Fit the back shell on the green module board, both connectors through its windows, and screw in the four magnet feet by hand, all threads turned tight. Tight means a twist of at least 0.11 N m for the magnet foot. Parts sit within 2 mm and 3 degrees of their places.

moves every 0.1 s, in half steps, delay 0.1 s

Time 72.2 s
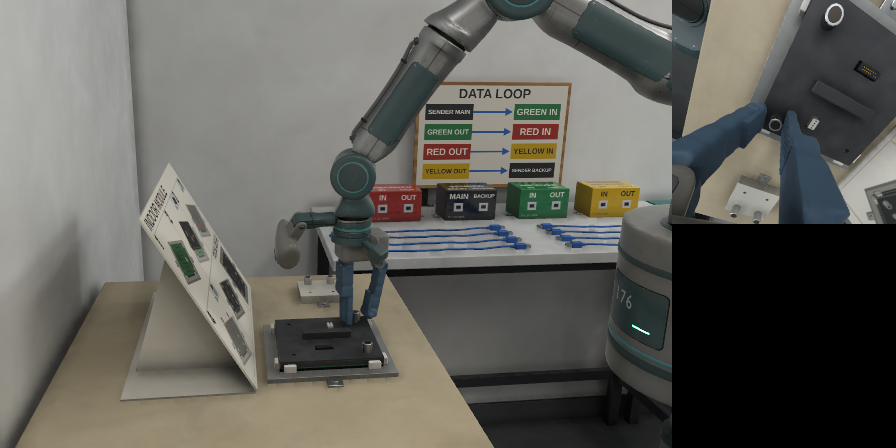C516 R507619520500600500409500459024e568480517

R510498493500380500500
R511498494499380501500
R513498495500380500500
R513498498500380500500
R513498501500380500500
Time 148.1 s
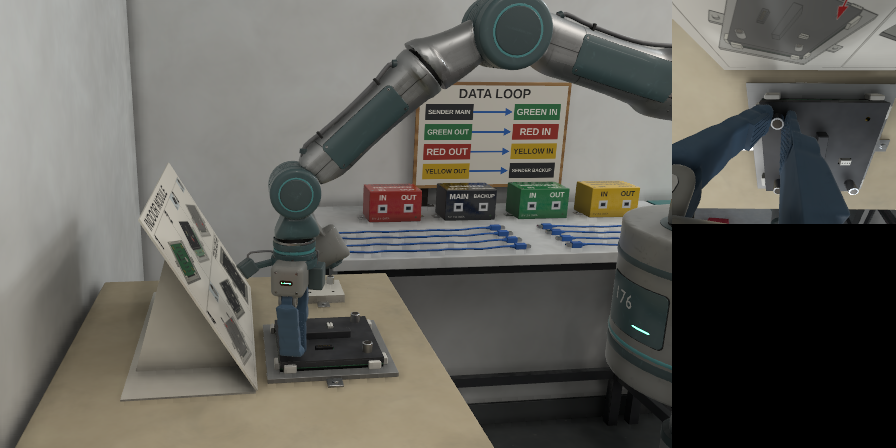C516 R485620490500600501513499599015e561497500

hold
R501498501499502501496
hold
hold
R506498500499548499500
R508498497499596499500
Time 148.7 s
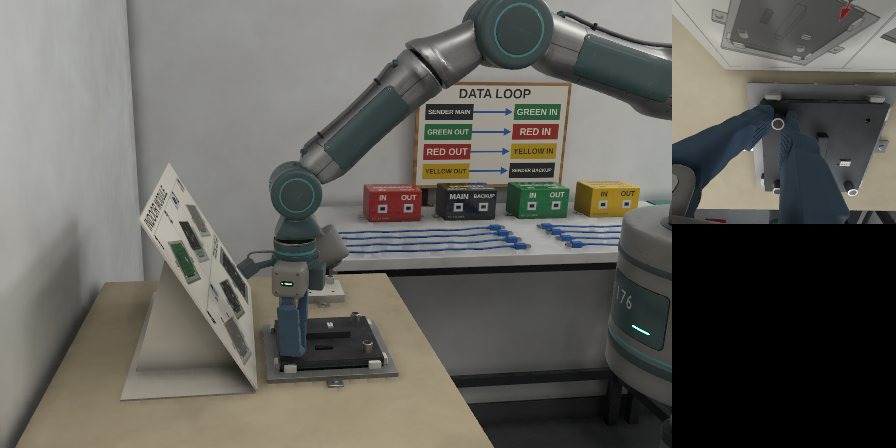C516 R485620490500600501513499599015e561496500

R508498497499616501500
R507498496499616501500
R507498496500616500500
R505498494499616499500
R505498494497616500500
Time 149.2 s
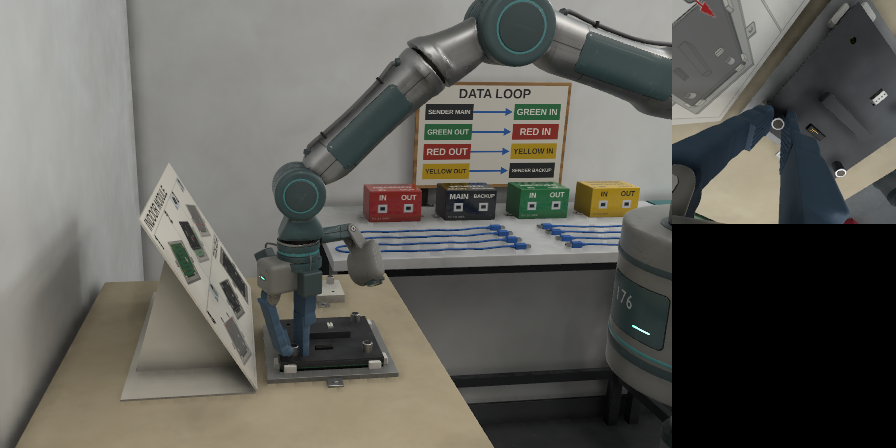C516 R487620489500600501590500545015e561496499

R503498494499616501500
R503498494499618501500
R500498494499618501500
R498498496499616501500
R498498496500616500500
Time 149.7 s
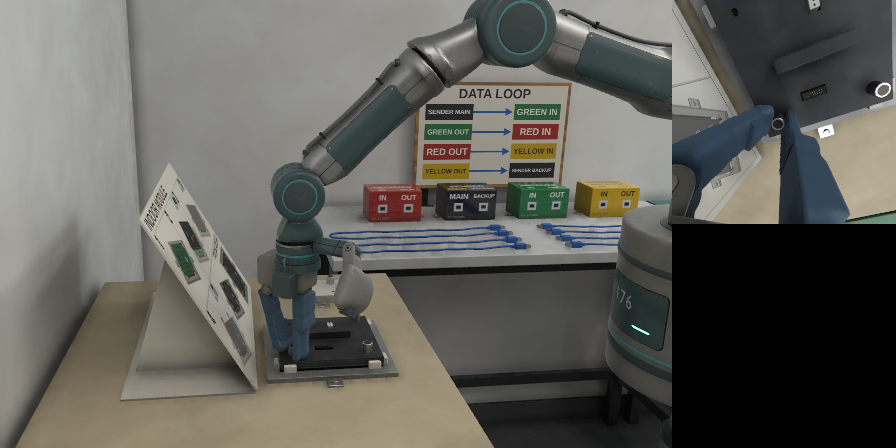C516 R486620487500600500582500443015e561496498

R499498499500616500500
R497498500499616501500
R497498500500618503500
R496498502501610501510
R499498501500570500509
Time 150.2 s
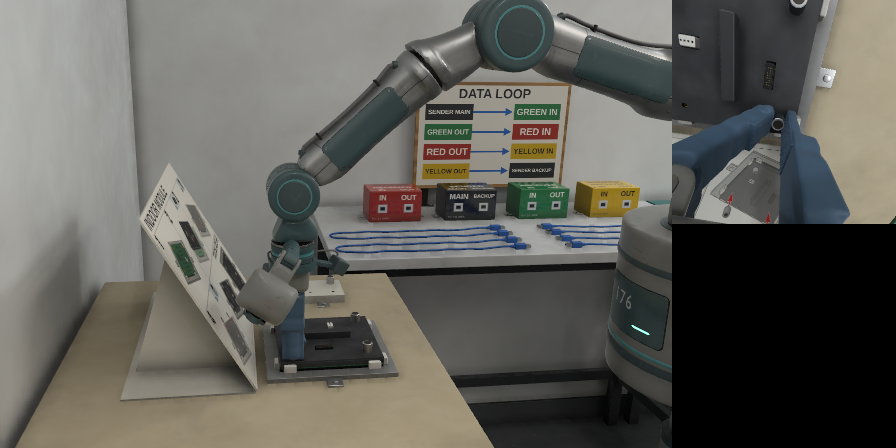C516 R485620486500600500489500401015e561497498

R501498501500526500500
hold
R504498501501490501500
R506498497501452501500
R510498495500410500500
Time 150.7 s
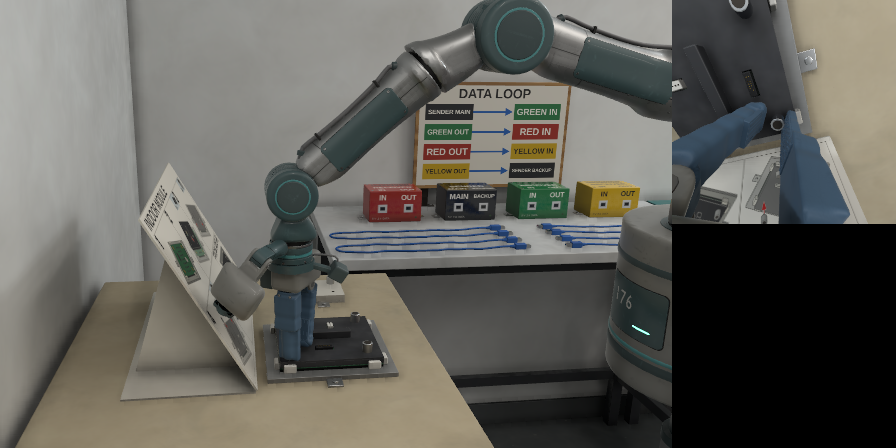C516 R484620486500600500461500408024e561498498

R511498497500386500500
R511498500500382500500
R511498502500382500500
R513498507500382500500
R510498510500384500500
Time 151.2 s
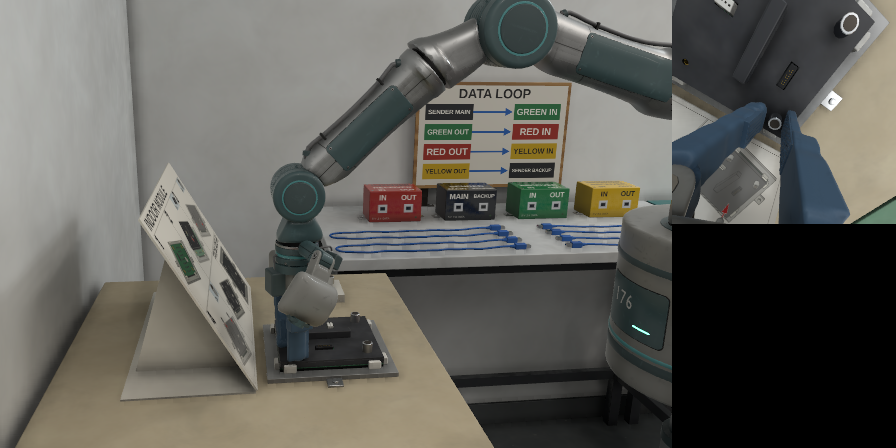C516 R486620486500600500553500415024e561496498

R506498511501384499500
R503498511503384500500
R503498511500384500500
R502498513500384500500
R499498513500382500500
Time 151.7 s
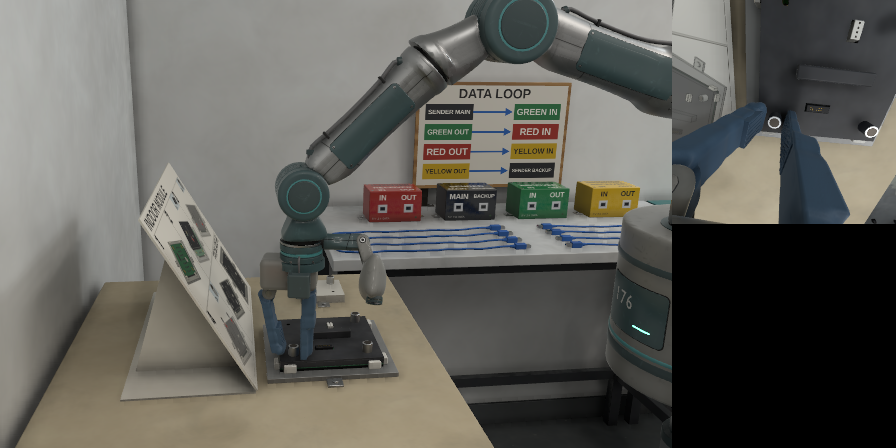C516 R488620488500600500600500505024e562495499

R495498512501382501500
R493498507501384501500
R492498503501384501500
R493498499500392500488
R496498499500430500500
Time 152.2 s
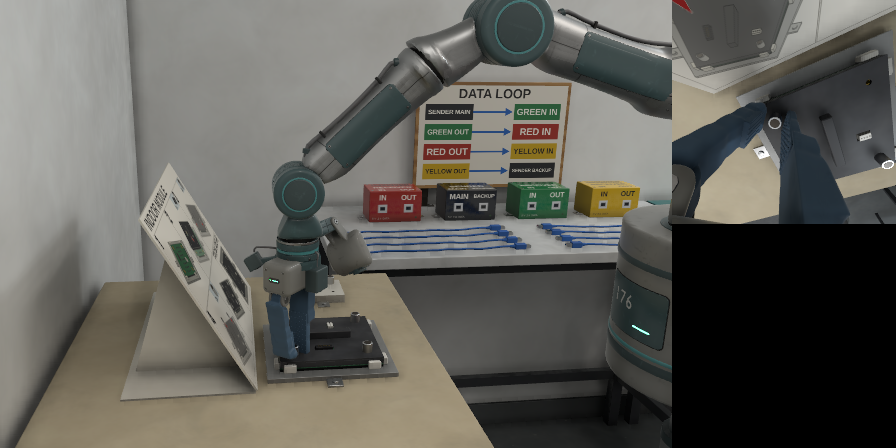C516 R486620491500600500543500590024e561496500

hold
R503498500
hold
hold
R506498500500542500496
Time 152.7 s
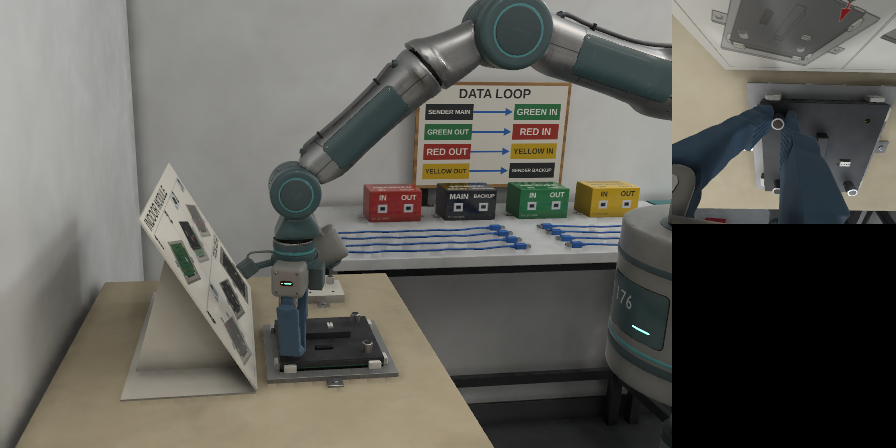C516 R485620490500600500513500599015e561497500

R507498498500584500500
R508498497499604501500
R508498497499604501500
R507498496499602499500
R507498496499602499500
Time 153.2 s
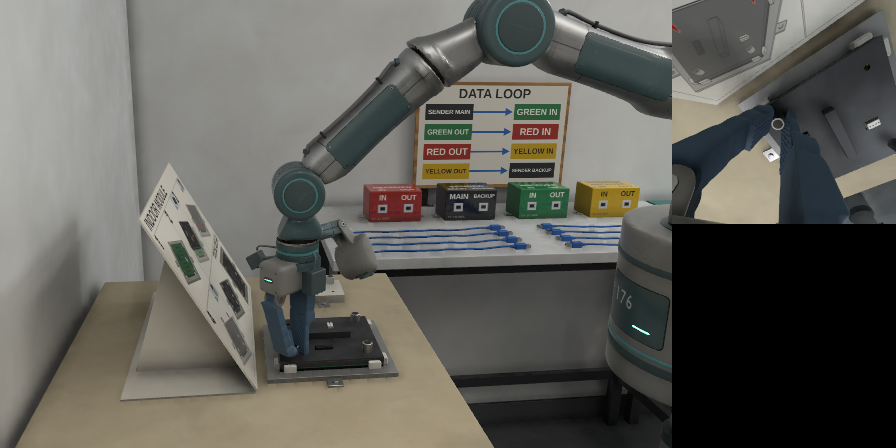C516 R486620490500600501573500569015e561495499

R505498494499604501500
R504498496499598501510
R503498497499562501509
hold
hold
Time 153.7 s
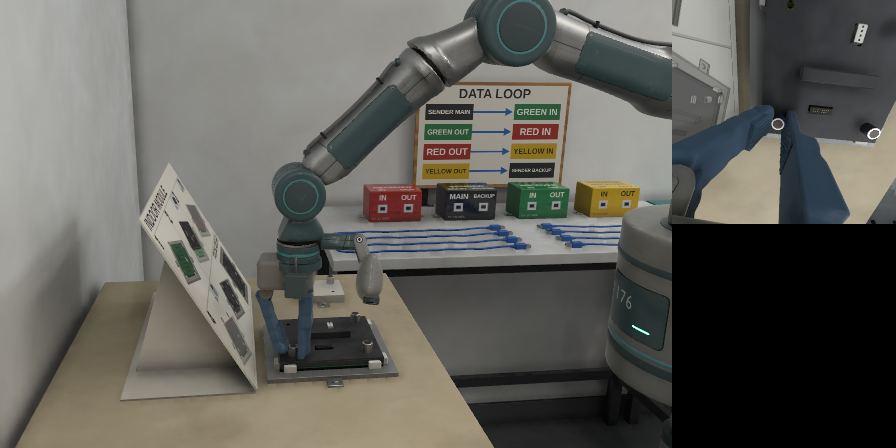C516 R487620488500600501600500493016e561495498

R504498501500492500500
R506498503500460500500
R507498507500426500500
R503498508500408500500
R497498506500410500488
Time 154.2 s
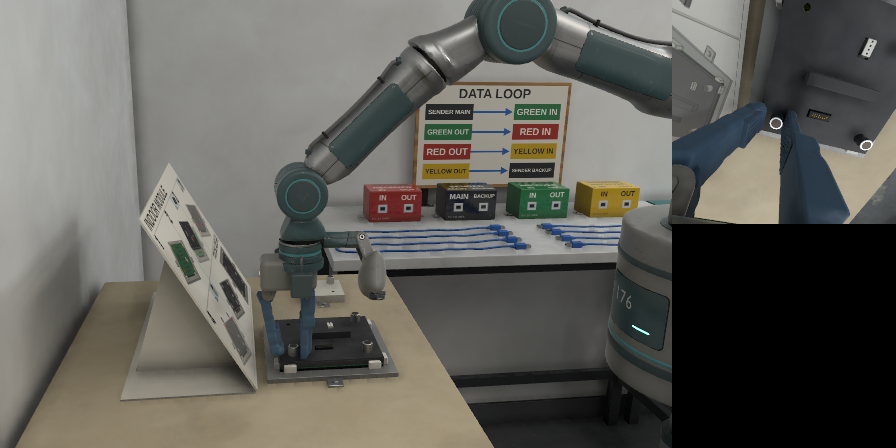C516 R487620489500600500598500519024e562494499

R496498502500444500500
R497498500500480500500
hold
R504498501500500500500
hold
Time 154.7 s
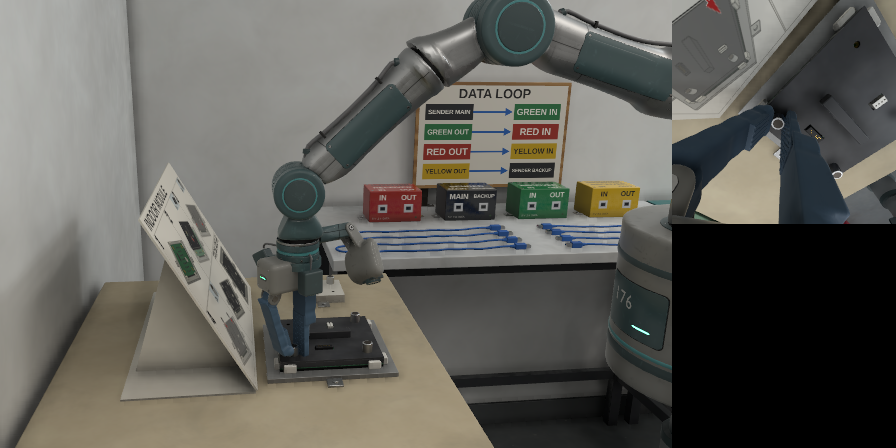C516 R486620489500600500582500558015e561495499

R504498501500500500496
hold
hold
R506498500500534500500
R506498497500568500500
R504498496500584500500
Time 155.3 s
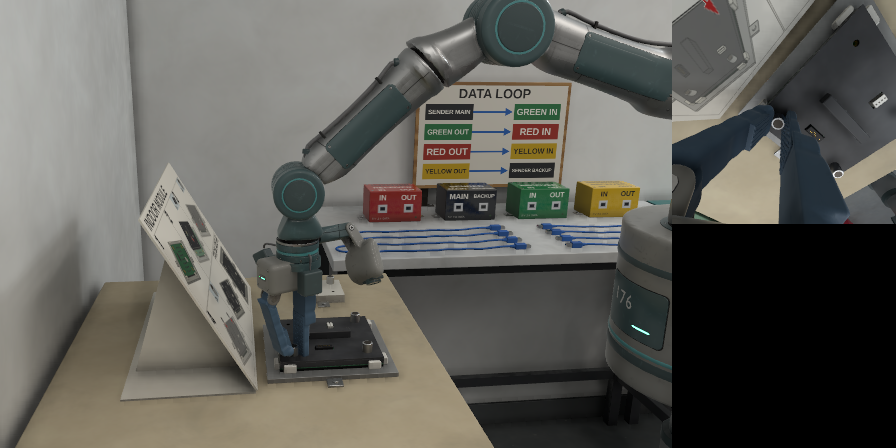C516 R487620489500600500586500551015e561495499

R504498496500584500500
R504498496500584500500
R503498497500578500500
R503500497499550501500
R501502499499520501490
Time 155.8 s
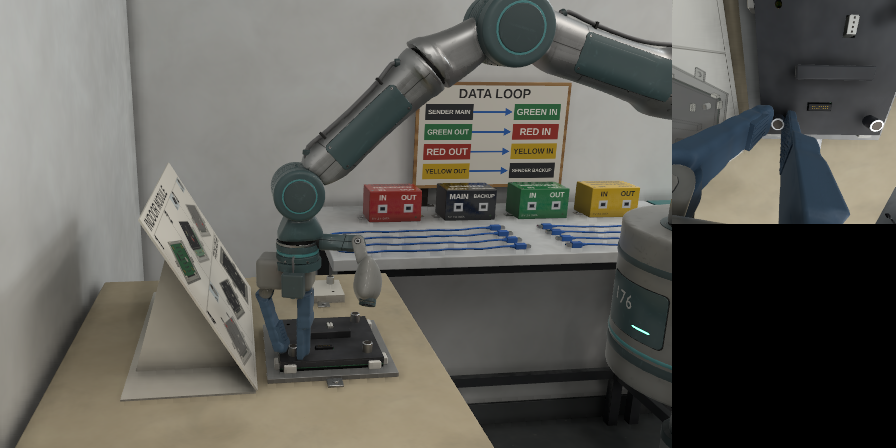C516 R487620488501600501598499480015e561496499

hold
R503504500
hold
R503504500501502501500
R503504497501514501500
